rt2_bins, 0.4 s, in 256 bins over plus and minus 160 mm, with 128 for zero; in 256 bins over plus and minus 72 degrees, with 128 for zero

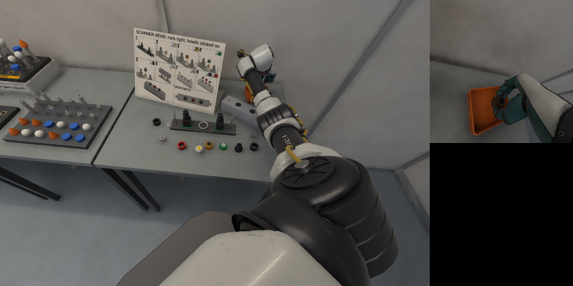R 466 -716 890, 0 0 -100, 23 -97 0, 25, tips 15 26 124, 24 67 125, 7 67 124, -10 43 56, -22 42 51. Base. Head -41 53. Camera 66 -56 1434, 42 -39 -82, -66 -75 2

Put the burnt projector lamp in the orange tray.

0 130 131 118 129 127 139 228 128 128 128 128 128 128 128 128 128 128 128 128 128 128 128 128 128 128 128 128
